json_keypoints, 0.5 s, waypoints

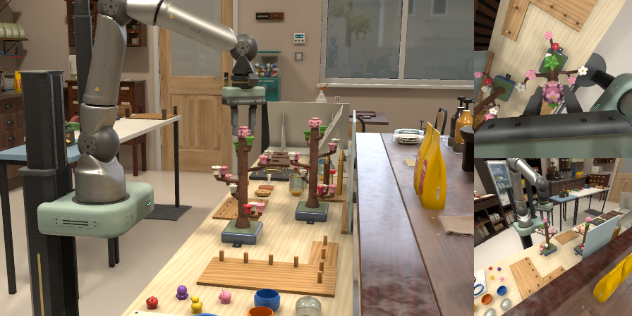R 455 33 307, 0 -1 -100, -84 -54 0, 37. Camera 740 -1423 526, -20 96 -19, 98 20 0
{"arm": {"points": [455.0, 34.2, 426.9, 479.1, 48.2, 306.8, 431.5, 17.7, 307.0]}}

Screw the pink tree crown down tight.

{"arm": {"points": [456.2, 34.8, 426.8, 478.2, 21.7, 306.7, 432.4, 46.0, 306.9]}}
